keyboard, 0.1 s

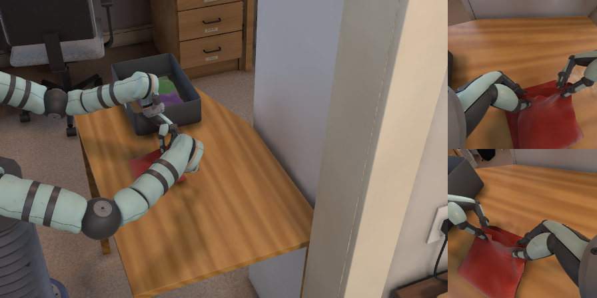R -139 1038 1193, -67 63 40, 75 56 37, 0, tips 13 30 106, 19 40 105, 7 42 107. L -170 1039 1272, -11 64 -76, -75 -56 -36, 0, tips 11 -33 105, 19 -40 105, 2 -40 105. Base. Camera 1877, 0 63 78, 100 0 0

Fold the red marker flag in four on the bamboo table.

R> d1 f2 k1 j1 L> d1 f2 k1 j1
